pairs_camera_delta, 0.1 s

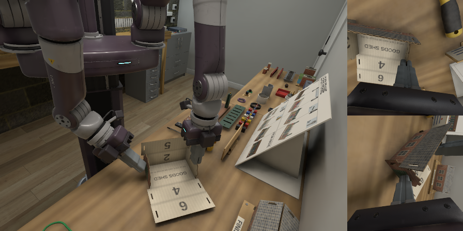R -93 140 527, 66 66 35, 75 -53 -40, 0. L 65 123 548, -8 85 52, 95 -10 31, 1. Base. Camera 463, 9 -84 -54

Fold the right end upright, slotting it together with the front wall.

R: position x=-2 y=+3 z=+0 rotation rx=+0.0 ry=-0.1 rz=+0.1 | L: position x=-1 y=+1 z=+2 rotation rx=-0.4 ry=+0.1 rz=+0.2 grip=-1 | base forward=+0 left=+0 turn_left=+0.0
